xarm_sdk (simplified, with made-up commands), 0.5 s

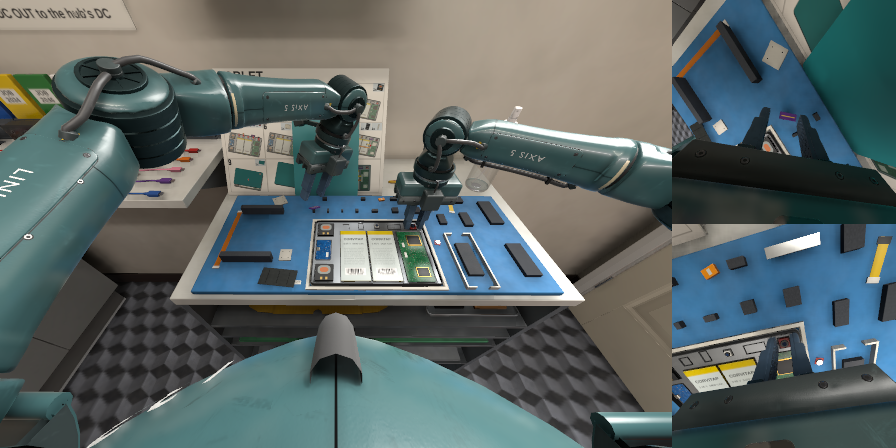R 465 -175 28, 1 1 -100, 0 -100 -1, 18. L 531 54 63, -6 34 -94, 66 -70 -29, 39. Base. Head 0 46. Camera 110 0 389, 70 0 -72, 0 -100 0
right.set_servo_cartesian([465.0, -175.3, 27.7, -179.7, -0.3, 0.1])
right.set_gripper_position(139)
left.set_servo_cartesian([530.8, 53.6, 63.0, -162.8, -10.2, 40.2])
left.set_gripper_position(301)
base.move(0.0, 0.0, 0.0)
head.move(0.0, 45.8)

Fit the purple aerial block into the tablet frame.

right.set_servo_cartesian([455.2, -196.2, 84.8, -179.7, -0.4, -9.3])
left.set_servo_cartesian([531.5, 51.1, 40.4, -159.5, -9.9, 39.2])
left.set_gripper_position(255)
base.move(0.2, 0.0, 0.0)
